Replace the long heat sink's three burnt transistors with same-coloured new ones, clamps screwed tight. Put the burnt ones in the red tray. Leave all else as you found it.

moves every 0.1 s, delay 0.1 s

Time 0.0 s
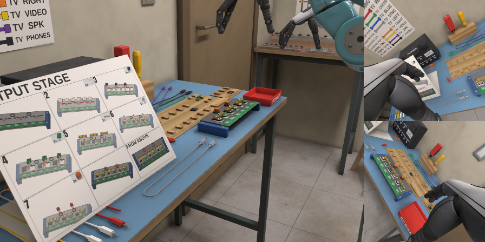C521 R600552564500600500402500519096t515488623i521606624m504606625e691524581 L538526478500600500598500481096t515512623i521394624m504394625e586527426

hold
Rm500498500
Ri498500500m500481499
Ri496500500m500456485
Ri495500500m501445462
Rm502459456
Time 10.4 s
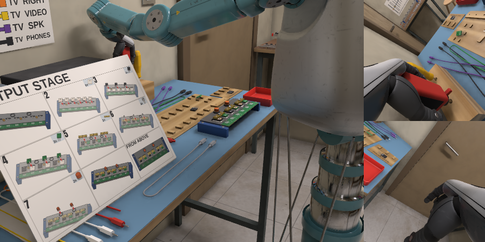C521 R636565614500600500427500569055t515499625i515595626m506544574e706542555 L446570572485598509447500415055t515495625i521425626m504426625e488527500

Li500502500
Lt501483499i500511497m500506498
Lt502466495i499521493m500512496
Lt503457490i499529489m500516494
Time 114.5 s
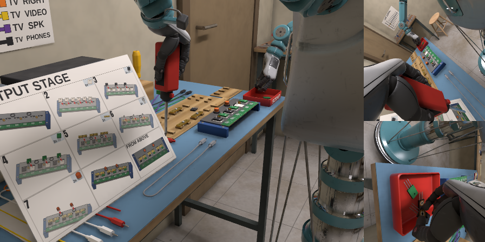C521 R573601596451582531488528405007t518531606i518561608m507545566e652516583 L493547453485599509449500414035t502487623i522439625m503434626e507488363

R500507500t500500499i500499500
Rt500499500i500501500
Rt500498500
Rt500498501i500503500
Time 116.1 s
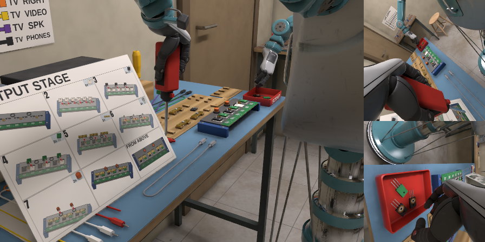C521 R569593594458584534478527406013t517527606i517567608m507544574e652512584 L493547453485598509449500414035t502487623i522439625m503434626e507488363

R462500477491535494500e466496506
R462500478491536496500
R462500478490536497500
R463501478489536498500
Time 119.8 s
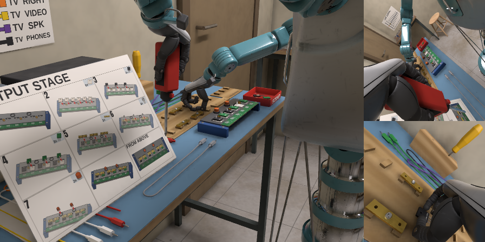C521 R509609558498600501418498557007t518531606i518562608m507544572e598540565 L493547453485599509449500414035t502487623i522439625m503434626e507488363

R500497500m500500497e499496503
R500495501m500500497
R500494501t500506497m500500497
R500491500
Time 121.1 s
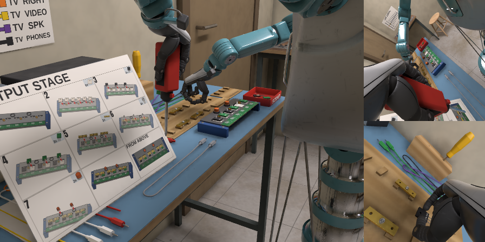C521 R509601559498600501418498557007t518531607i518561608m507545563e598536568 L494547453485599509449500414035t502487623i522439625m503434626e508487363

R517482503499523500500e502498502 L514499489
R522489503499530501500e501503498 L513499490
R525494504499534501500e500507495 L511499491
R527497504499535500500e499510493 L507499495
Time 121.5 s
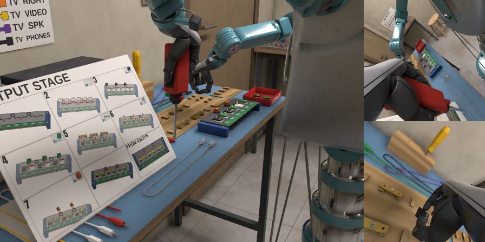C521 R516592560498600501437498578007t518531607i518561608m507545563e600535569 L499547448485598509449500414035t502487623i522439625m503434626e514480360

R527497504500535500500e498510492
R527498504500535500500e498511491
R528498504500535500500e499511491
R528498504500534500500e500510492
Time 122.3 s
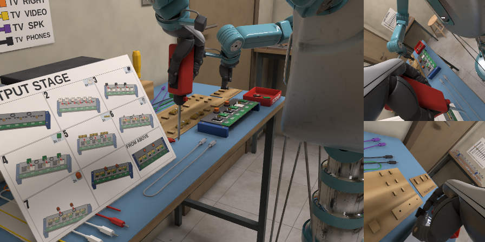C521 R537590563496600502527499596007t518531607i518561608m507545563e598537567 L501547447485599509449500414035t502487623i522439625m503434626e516479359

hold
hold
hold
B500501499
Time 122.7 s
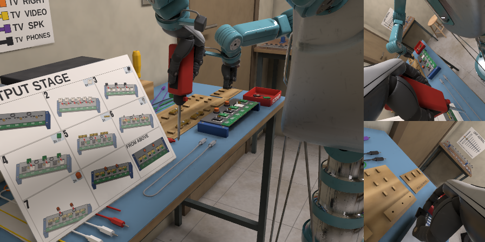C521 R540589563497600503537499593007t518531607i518561608m507545563e597533569 L501547447485599509449500414035t502487623i522439625m503434626e516479359

B498509491
B495523476
B492537461
B490547451
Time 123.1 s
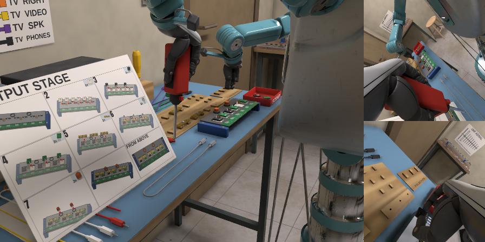C521 R542589561497600503542499591007t518531607i518561608m507545563e598533565 L498547447485599509445500417035t502487623i522439625m503434626e510479358

B490551447
B491548450
B492539460
B495525474
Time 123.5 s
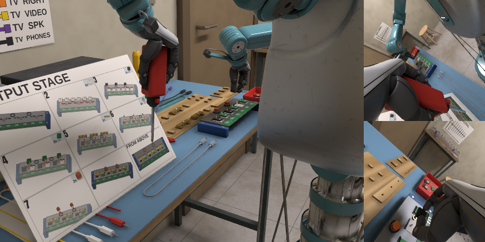C521 R547589550498600503555499583007t518531607i518561608m507545563e603533546 L485547444487599512433500426035t502487623i522439625m503434626e485479355

hold
hold
hold
hold
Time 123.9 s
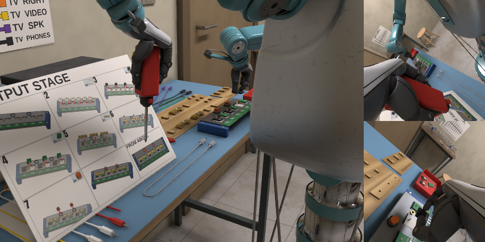C521 R548589548498600503558499582007t518531607i518561608m507545563e604533540 L483547444488599512430500428035t502487623i522439625m503434626e477479355

hold
hold
hold
R500507500
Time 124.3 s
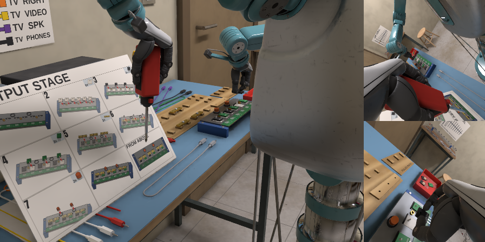C521 R548589548498600503558499582007t518531607i518561608m507545563e604533540 L483547444488599512431500428035t502487623i522439625m503434626e477479355

R500514499501499501500
R501517499
R501515500501499501500
R500508500
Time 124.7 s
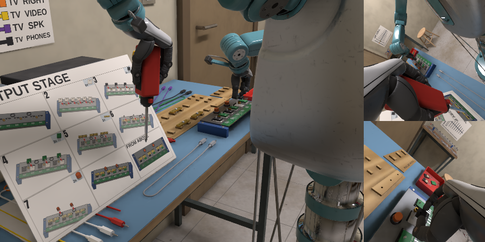C521 R548595548497600504557498582007t518531607i518561608m507545563e605535539 L483547444488599512431500428035t502487623i522439625m503434626e477479355

hold
hold
hold
R501503500
R501505500500500501500
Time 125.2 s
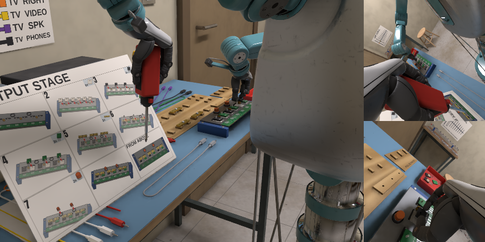C521 R548596548496600505557498582007t518531607i518561608m507545563e605536539 L483547444488599512431500428035t502487623i522439625m503434626e477479355

R500505501
R500504501
R500505500
R501506500
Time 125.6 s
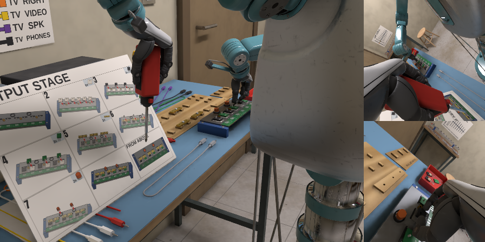C521 R548598548495600505557499582007t518531607i518561608m507545563e605537538 L483547444488599512431500428035t502487623i522439625m503434626e477479355

hold
hold
hold
Rt500503498i501496498
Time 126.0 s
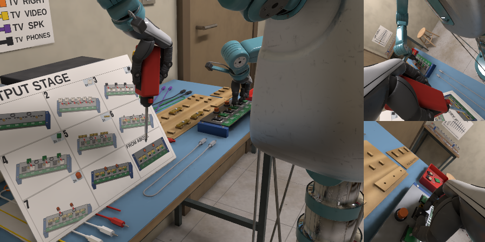C521 R548599548495600505557499582007t518531607i518561608m507545563e605537538 L483547444488599512431500428035t502487623i522439625m503434626e477479355

Rt499500500i500499500
Rt500499500i500501500
Rt500498500i500502500
Rt500497500i500503500
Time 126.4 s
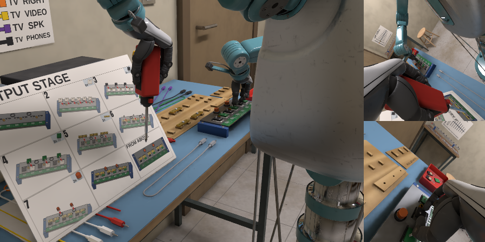C521 R548599548496600505557499582008t518530607i518561608m507545563e605537538 L483547444488599512431500428035t502487623i522439625m503434626e477479355

Ri500503500m500500501
Rt500500499m500499505
Rm500498507
R500497500m500499507
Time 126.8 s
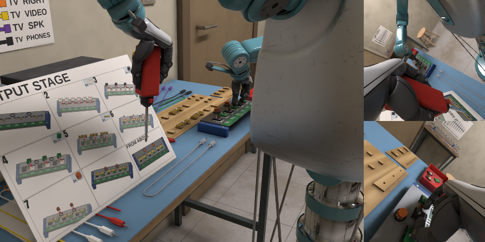C521 R548599548496600505557499582011t518528607i518565608m507544566e605537538 L483547444488599512431500428035t502487623i522439625m503434626e477479355

R500491500m500500506
R500489500
hold
hold
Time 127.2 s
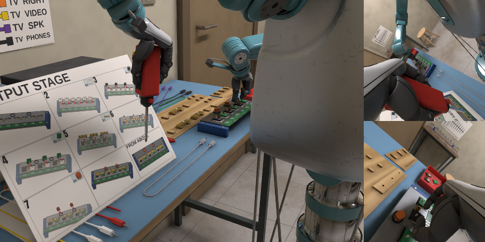C521 R548596548495600505557499582010t518529606i518565608m507543573e606537539 L483547444488599512431500428035t502487623i522439625m503434626e477479355

hold
R492496501500494499500t499499500i499501499m499500501
R483493501500487499500
R472494502500477499500e489486504
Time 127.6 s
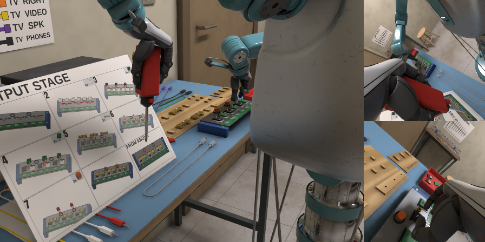C521 R546595548496600504552498586011t517528606i517565608m506543574e605536539 L483547444488599512431500428035t502487623i522439625m503434626e477479355

R464498503500469499500e488484504
R460499504500465499500
R458499503501464499500
R458500503501464499500
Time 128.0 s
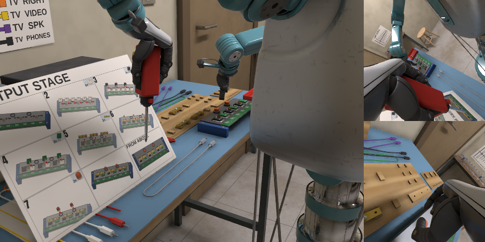C521 R531594550497600503510498600012t517528606i517566607m506543574e600530540 L483547444488599512431500428035t502487623i522439625m503434626e477479355

R457500503501464500500e490489500
R458500504501464500500e490488500
R458499504501463500500e488490498
R457500503501463500500e486492496
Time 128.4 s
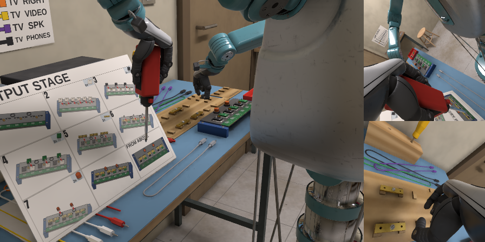C521 R513594551497600503458497591012t517528606i517566607m506543574e595526540 L483547444488599512431500428035t502487623i522439625m503434626e477479355

R458502503501464500500
R463508503501468501500
R469515502501473501500
R482522501501484501500
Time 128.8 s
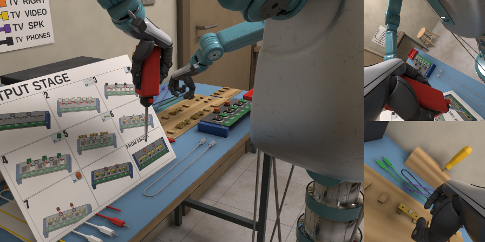C521 R496597553497600503420496560012t517528606i517566607m506543574e587524536 L483547444488599512431500428035t502487623i522439625m503434626e477479355

R493524501
R499517500
hold
R500501500
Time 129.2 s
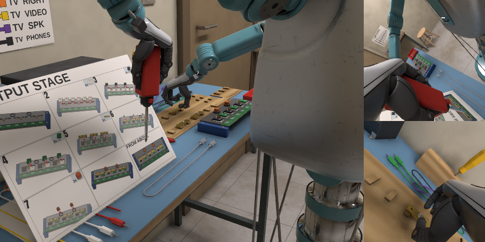C521 R493604553496600503415495552012t517528606i517566607m506543574e582528530 L483547444488599512431500428035t502487623i522439625m503434626e477479355

hold
hold
R500505500500501500500
R500510499500502500500
R500511499
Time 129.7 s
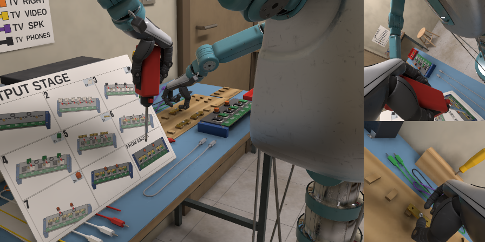C521 R493606553496600503416495553012t517528606i517566607m506543574e582529530 L483547444488599512431500428035t502487623i522439625m503434626e477479355

R500508500500501500500
hold
R500501500
hold
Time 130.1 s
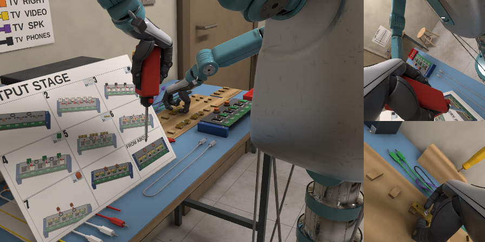C521 R493608553496600503416495554012t517528606i517566607m506543574e581531527 L483547444488599512431500428035t502487623i522439625m503434626e477479355

Rt501505500i501495500
hold
hold
Rt500502500i500495500
Ri500495500
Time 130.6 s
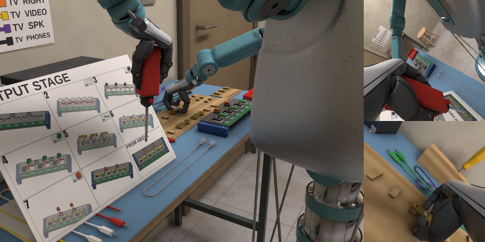C521 R493608553496600503416495554005t518532606i518561608m506543574e581531527 L483547444488599512431500428035t502487623i522439625m503434626e477479355

Rt500502500i500495500
Rt500499499i500499499
Rt500501498i500498498m500500498
Rt501504498i501496497m501500497
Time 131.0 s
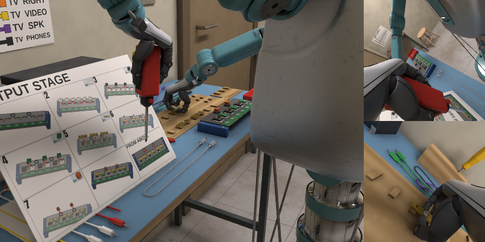C521 R493608553496600503416495554004t518532606i518559608m506543574e581531527 L483547444488599512431500428035t502487623i522439625m503434626e477479355

Rm501500497
R500499500t501505498i501495498m500500497
R500496500t500505498m500500497
R500493500m500500497
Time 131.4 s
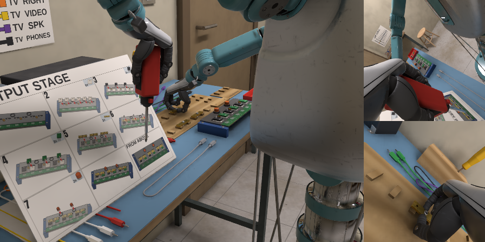C521 R493608553496600503416495554002t518534606i519558607m506543570e581531527 L483547444488599512431500428035t502487623i522439625m503434626e477479355

R500492500i501494498m500500497
R500491500m500500497
R500489500
R500489500m500500497e502491506
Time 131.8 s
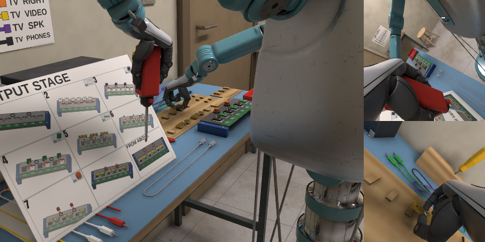C521 R493605553496600503416495554002t518534606i519558608m506543566e582529529 L483547444488599512431500428035t502487623i522439625m503434626e477479355

hold
hold
Rm500501499
hold
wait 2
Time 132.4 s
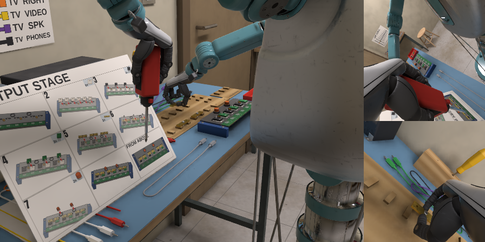C521 R493603553496600503416495555002t518534606i519558608m506544563e582527531 L483547444488599512431500428035t502487623i522439625m503434626e477479355

hold
hold
hold
R503486500
R510475500
